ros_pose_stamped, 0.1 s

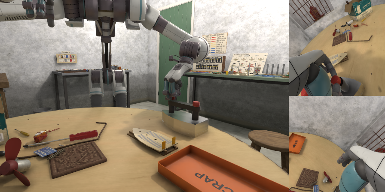R 613 -212 422, 0 0 -100, 100 0 0, 119, tips 21 -14 152, 30 130 154, 6 130 155. L 548 259 116, -1 1 -100, -62 79 1, 9, tips 25 -36 132, 26 -77 135, 9 -54 83. Base. Camera 1236 -54 291, -95 25 -21, 25 97 0
right_pose: {position: {x: 0.6131, y: -0.2120, z: 0.4222}, orientation: {x: 0.707, y: 0.707, z: 0.000, w: 0.000}}
right_gripper: {position: 0.1190}
right_thumb: {thumb_x: 0.0213, thumb_y: -0.0136, thumb_z: 0.1519}
right_index: {index_x: 0.0300, index_y: 0.1296, index_z: 0.1536}
right_middle: {middle_x: 0.0057, middle_y: 0.1303, middle_z: 0.1545}
left_pose: {position: {x: 0.5482, y: 0.2587, z: 0.1157}, orientation: {x: 0.328, y: -0.945, z: -0.006, w: 0.003}}
left_gripper: {position: 0.0089}
left_thumb: {thumb_x: 0.0247, thumb_y: -0.0362, thumb_z: 0.1324}
left_index: {index_x: 0.0264, index_y: -0.0773, index_z: 0.1347}
left_middle: {middle_x: 0.0085, middle_y: -0.0537, middle_z: 0.0834}
base: {forward: 0.0000, left: 0.0000, turn_left: 0.000}

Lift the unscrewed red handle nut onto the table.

right_pose: {position: {x: 0.6129, y: -0.2117, z: 0.4226}, orientation: {x: 0.707, y: 0.707, z: -0.001, w: 0.001}}
left_pose: {position: {x: 0.5463, y: 0.2591, z: 0.1157}, orientation: {x: 0.475, y: -0.880, z: -0.003, w: 0.000}}
left_gripper: {position: 0.0000}
left_thumb: {thumb_x: 0.0253, thumb_y: -0.0403, thumb_z: 0.1308}
left_index: {index_x: 0.0273, index_y: -0.0717, index_z: 0.1325}
left_middle: {middle_x: 0.0085, middle_y: -0.0537, middle_z: 0.0794}
